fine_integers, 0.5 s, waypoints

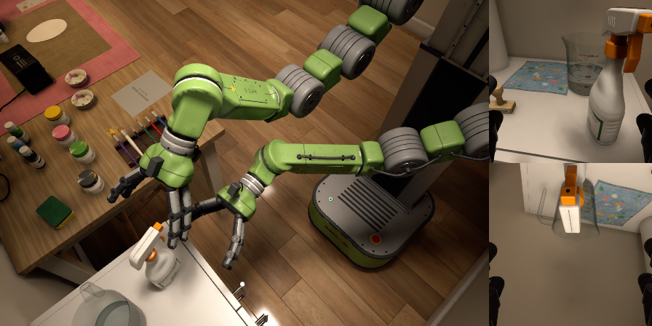R 824 -164 296, 70 12 -71, -25 97 -8, 126, tips 18 -74 147, 18 74 147, -18 74 147, -18 -74 147. L 762 -106 150, 98 14 -17, 14 -99 0, 126, tips 19 74 146, 18 -74 147, -18 -74 147, -18 74 147. Camera 822 155 878, -31 -42 -86, -76 65 -5
82355,-16377,29554,-3349,23309,266,12610,1828,-7373,14669,1842,7434,14690,-1842,7431,14690,-1842,-7436,14660,76172,-10572,15022,-23330,-1656,-19603,12610,1869,7425,14633,1842,-7407,14654,-1842,-7406,14654,-1842,7409,14653

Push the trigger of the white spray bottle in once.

82291,-16247,29658,-3349,23305,265,12610,1829,-7363,14674,1842,7432,14694,-1842,7421,14697,-1842,-7426,14668,76160,-10570,15017,-23332,-1660,-19601,12610,1862,7427,14629,1842,-7409,14653,-1842,-7409,14653,-1842,7409,14653
